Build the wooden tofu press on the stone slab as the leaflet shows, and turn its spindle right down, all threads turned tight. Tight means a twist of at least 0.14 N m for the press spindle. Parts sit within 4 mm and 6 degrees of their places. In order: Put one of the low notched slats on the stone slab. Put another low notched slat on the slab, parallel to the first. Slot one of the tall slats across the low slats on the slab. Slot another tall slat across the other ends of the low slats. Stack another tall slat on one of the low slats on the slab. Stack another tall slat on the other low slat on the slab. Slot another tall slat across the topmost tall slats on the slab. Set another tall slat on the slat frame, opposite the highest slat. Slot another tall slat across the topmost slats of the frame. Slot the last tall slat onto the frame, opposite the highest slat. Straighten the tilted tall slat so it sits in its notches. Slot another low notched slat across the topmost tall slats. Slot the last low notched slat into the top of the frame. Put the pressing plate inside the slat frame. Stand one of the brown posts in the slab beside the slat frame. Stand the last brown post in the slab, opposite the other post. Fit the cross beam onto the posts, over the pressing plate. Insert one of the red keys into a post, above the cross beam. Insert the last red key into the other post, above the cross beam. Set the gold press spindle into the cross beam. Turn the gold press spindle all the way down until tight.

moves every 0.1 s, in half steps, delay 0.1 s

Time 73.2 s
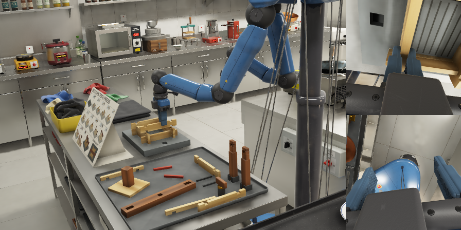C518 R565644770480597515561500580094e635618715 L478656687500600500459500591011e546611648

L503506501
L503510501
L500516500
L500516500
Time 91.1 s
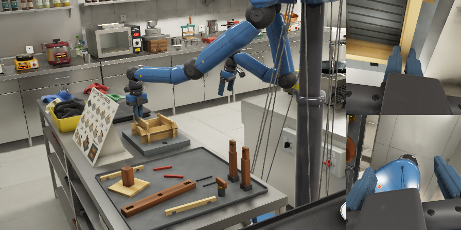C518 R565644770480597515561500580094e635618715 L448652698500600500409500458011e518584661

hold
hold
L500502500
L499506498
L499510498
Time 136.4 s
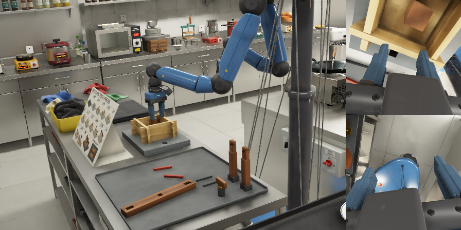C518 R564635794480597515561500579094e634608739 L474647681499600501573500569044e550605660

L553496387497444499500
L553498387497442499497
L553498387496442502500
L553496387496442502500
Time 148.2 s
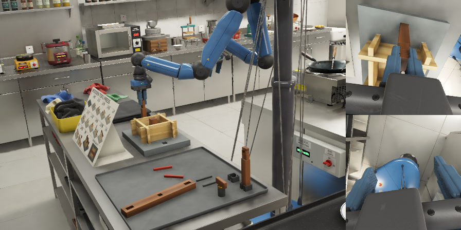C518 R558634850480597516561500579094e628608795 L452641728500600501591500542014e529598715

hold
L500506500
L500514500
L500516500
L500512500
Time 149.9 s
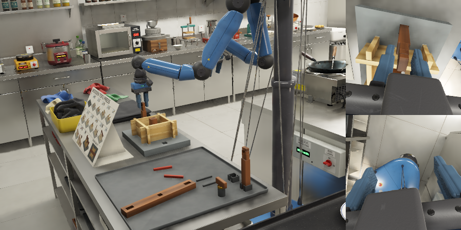C518 R558634850480597516561500579094e628608795 L452643728500600501591500542030e530599715

L508466483501490502500
L516466468500482504500
L530474446499472507500
L542482425500460509500
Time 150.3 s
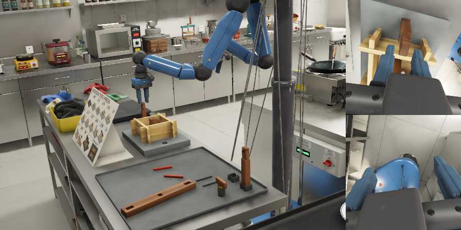C518 R558635850480597515561500579094e628608795 L455636723497600500586502551030e534601712

L551490406502450510500
L555494397502446510500
L560498392504444509500
L560500392503442507500
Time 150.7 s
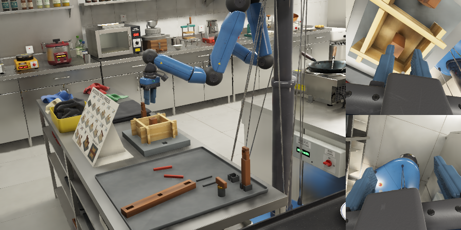C518 R558634850480597516561500579094e628608795 L466634702489599500561507579030e548607705

L560502392505442506500
L562502391506442504500
L562502391505442502500
L560504392505442502500
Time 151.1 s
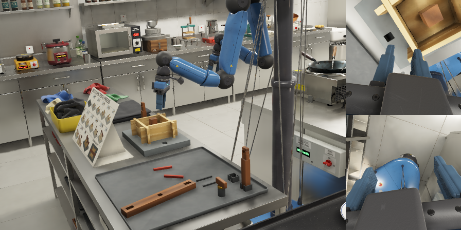C518 R558634850480597515561500579094e628608795 L480634678485599499520504598030e559609701

L562506391505442502500
L564504391505442502500
L564504392506444499500
L564504392506444499500
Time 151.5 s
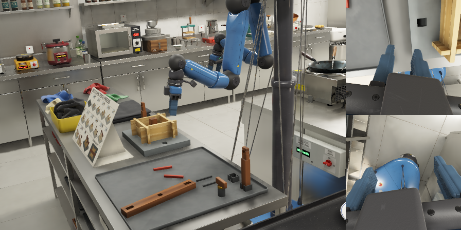C518 R558634850480597515561500579094e628608795 L494635654484599497476499597030e563610698

L564504391505442497500
L564502391507442497500
L566502392507442497500
L566500392505442497500
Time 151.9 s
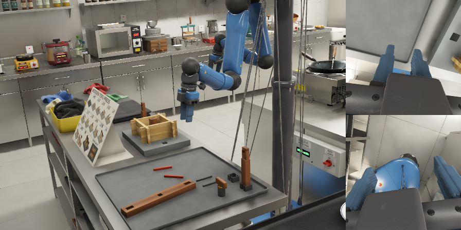C518 R558634850480597515561500579094e628608795 L508636630487599497437494577030e562608689

L567498393505444496500
L567498393506444495500
L567498393506442495500
L567496393505442496500
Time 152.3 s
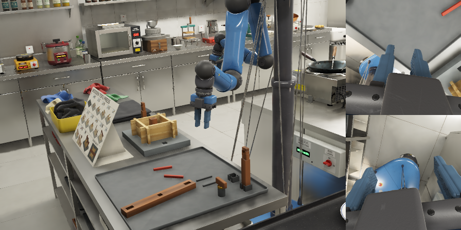C518 R558634850480597515561500579094e628608795 L523636607490600497410493542030e561604675

L569494393505442496500
L569492393504442494500
L568490395504444494500
L566490401504446494500
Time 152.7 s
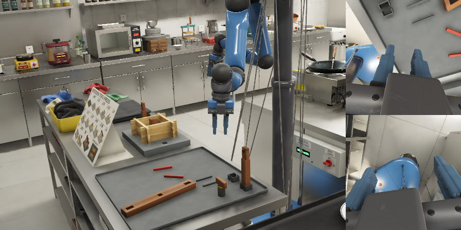C518 R558634850480597515561500579094e628608795 L539635584495600498400495499030e562595657

L559490410502450495500
L550490423502458495500
L538492440500468496500
L527492459498478496500
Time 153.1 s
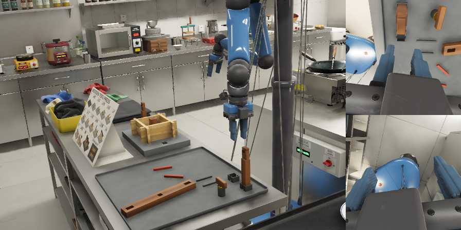C518 R558634850480597516561500579094e628608795 L552633566499600500407499464030e565584643

L512496479499488498500
hold
hold
L500498500
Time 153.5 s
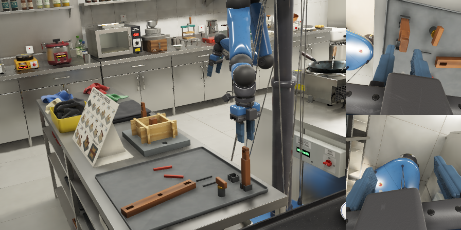C518 R558634850480597516561500579094e628608795 L554633562500600500410500457030e565581641

L500500500
L500510500
L499522498
L497528499500498500500
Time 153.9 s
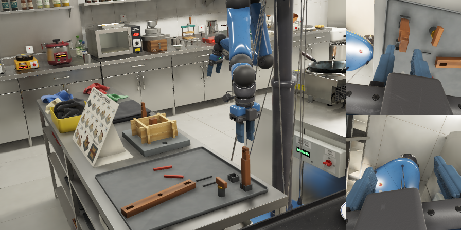C518 R558634850480597516561500579094e628608795 L554634562500600500410500457030e565581641

L498532501
L500534500
L500532500
L500526500
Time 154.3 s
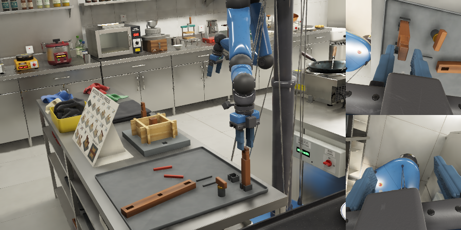C518 R558634850480597516561500579094e628608795 L554642562500600500410500456030e565581641

L500520500500500500470
hold
L500502500
hold
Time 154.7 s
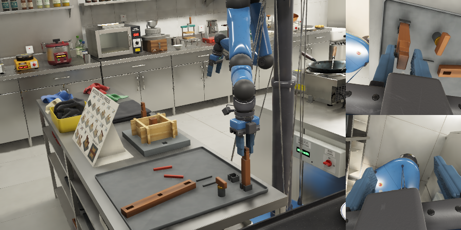C518 R558634850480597516561500579094e628608795 L554645562500600500410500456017e565581640

hold
hold
L500496500
L500484500
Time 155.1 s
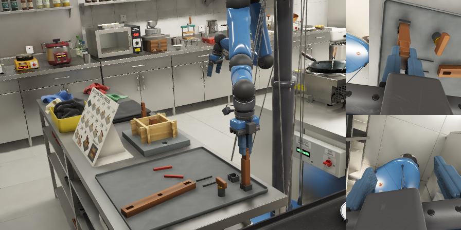C518 R558634850480597516561500579094e628608795 L554645562500600500410500456014e565581641

L500468500
L501456502
L498450505500502500500
L490454516500508500500
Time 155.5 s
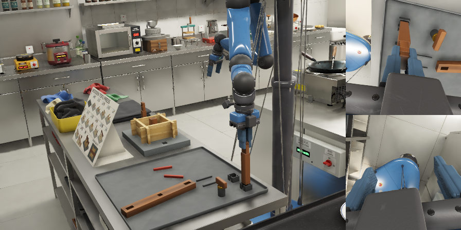C518 R558634850480597516561500579094e628608795 L553636562500600500410500457014e565582641

L481462531499516503500
L467478551497530504500
L452494571497542504500
L441504590495550504500
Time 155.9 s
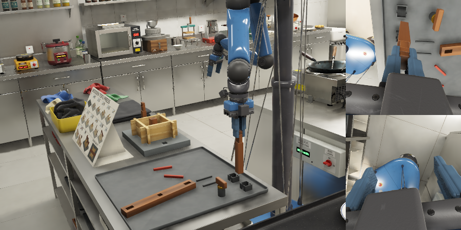C518 R558634850480597516561500579094e628608795 L548631570498600498404498473014e564587647

L435508601494556505500
L431508607493560503500
L429508608495562503500
L431508607495560503500
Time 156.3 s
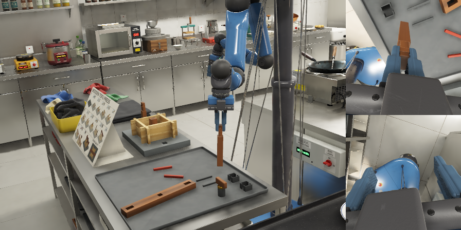C518 R558634850480597516561500579094e628608795 L532632596493600494402495522014e561602670

L431508607493560503500
L431508607492562502500
L432506609492562502500
L432504609492560502500
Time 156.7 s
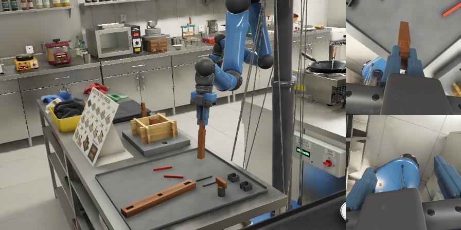C518 R558634850480597516561500579094e628608795 L517634619489599491423497563014e562608687

L432504609491560500500
L433502607491560500500
L434502604491558500500
L439502597491552500500
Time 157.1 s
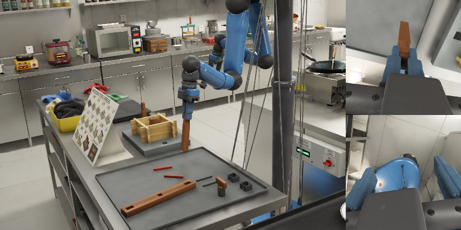C518 R558634850480597516561500579094e628608795 L502634643485598490458503591014e565610698

L448502586494546501500
L458500566496536500500
L470500545496526500500
L484500523498514501500
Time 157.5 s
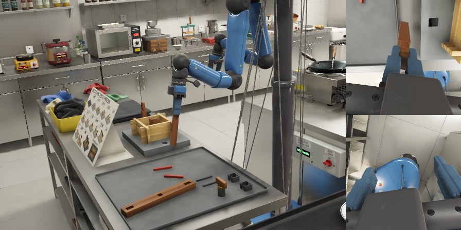C518 R558634850480597516561500579094e628608795 L493634658483598489485508598014e565610702

L494500507
hold
hold
hold
B497502500
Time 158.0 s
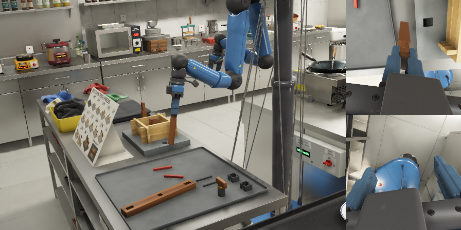C518 R558634850480597516561500579094e628608795 L492635659482598490486508599014e565610702

B493507500
B488514500
B483519500
B478523500
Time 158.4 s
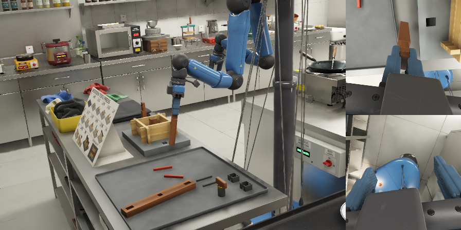C518 R560635846480597515561500579094e631608788 L494634655483598489486509599014e568610695

B474527500
B471530500
B469532500
B469533500
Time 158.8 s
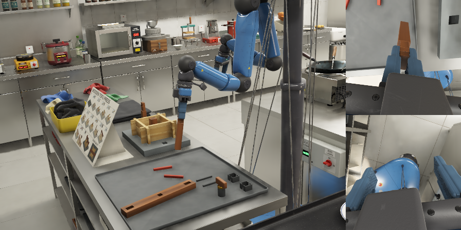C518 R568634829480597516561500579094e639608772 L502635638482598490486508599014e576610679

B469533500
B469533500
B470531500
B473528500
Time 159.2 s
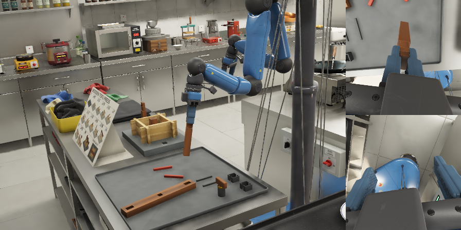C518 R576634811480597516561500579094e647608754 L510635620482598490486508599014e584610661

B476525501
B480522501
B485517500
B490511499
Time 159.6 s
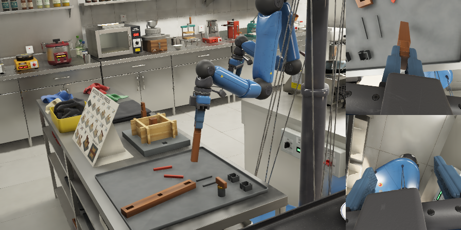C518 R582634797479597516561500579094e653608741 L517635606482598490486508599014e590610648

B495505500
hold
hold
hold
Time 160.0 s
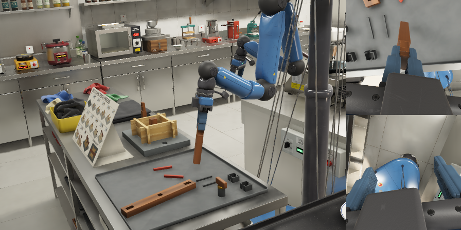C518 R583634795480597516561500579094e653608740 L517635604482598490486508599014e590610647

hold
hold
hold
hold
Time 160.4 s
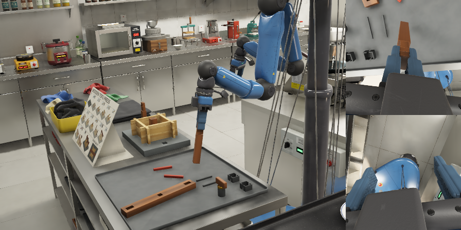C518 R583634795480597516561500579094e653608740 L517635604482598490486508599014e591610647

hold
hold
L488498521499510498500
L474498543498522496500
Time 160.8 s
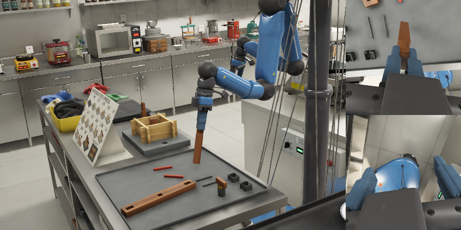C518 R583635795480597515561500579094e653608740 L517634605483598490487508599014e590610647

L462496564497534495500
L452496580498544492500
L441498596498552492500
L437500605498554492500
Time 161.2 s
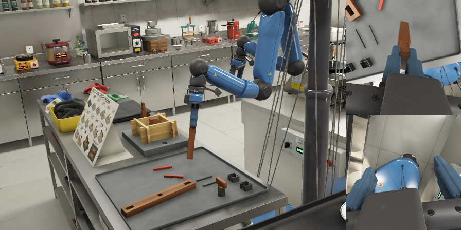C518 R583634795480597516561500579094e653608740 L508634620485599492516510598014e584609648

L436500608499556494500
L434498608499558494500
L436496608499558494500
L439494606499558494500
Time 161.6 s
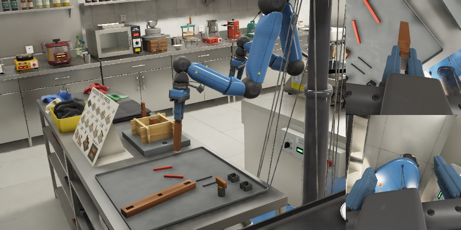C518 R583634795480597516561500579094e653608740 L493634644489599496557510582014e572606651

L444492602499556494500
L449490593501550493500
L462496573503540492500
L475504554502530490500
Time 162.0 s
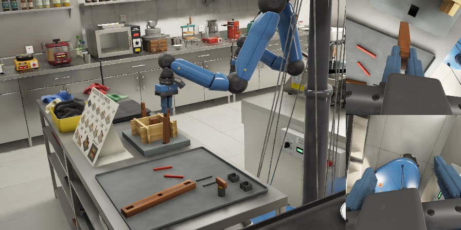C518 R583634795480597516561500579094e653608740 L481633665494600499585506553014e559601658

L486514531500518491500
L495516513499510494500
L500510504500504496500
L500502500
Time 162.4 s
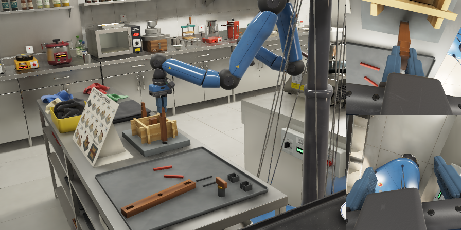C518 R583635795480597516561500579094e653608740 L479636671500600500591500542014e555598660

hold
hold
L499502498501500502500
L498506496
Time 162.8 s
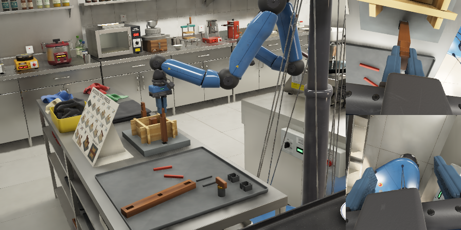C518 R583634795480597516561500579094e653608740 L479636671500600500591500542014e555598659

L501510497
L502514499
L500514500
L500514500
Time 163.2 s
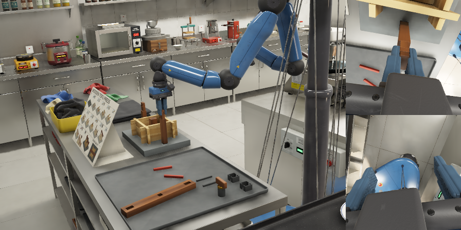C518 R583634795480597516561500579094e653608740 L479638671500600500591500542014e555599659

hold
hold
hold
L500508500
